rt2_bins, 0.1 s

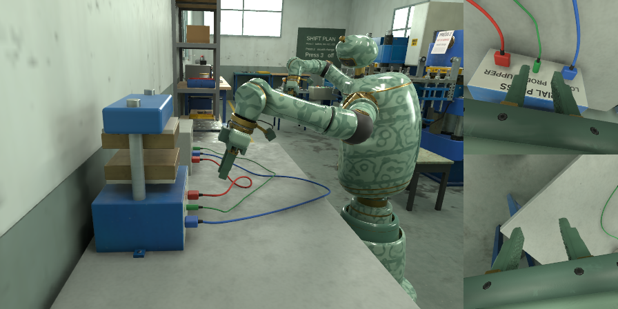R 419 -137 204, 0 30 -95, -1 95 30, 50. L 429 723 152, 31 14 -94, -42 91 -1, 31. Base. Camera 134 1467 441, 33 -90 -29, -94 -35 3

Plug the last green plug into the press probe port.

0 128 128 128 128 128 128 139 122 126 135 128 128 128 182 128 128 128
